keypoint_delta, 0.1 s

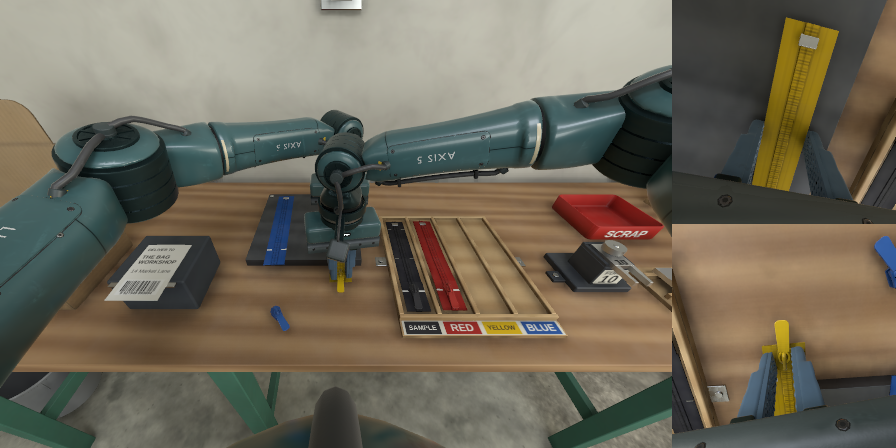R 9 355 305, 0 100 0, -99 0 -15, 16. L 6 362 437, -1 100 1, 100 1 1, 39. Base. Head 0 39. Camera 1192, 0 63 78, 100 0 0

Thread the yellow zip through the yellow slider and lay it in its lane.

R500500500494500500506500502 L500501483496500498505500499 B500500500 E501500
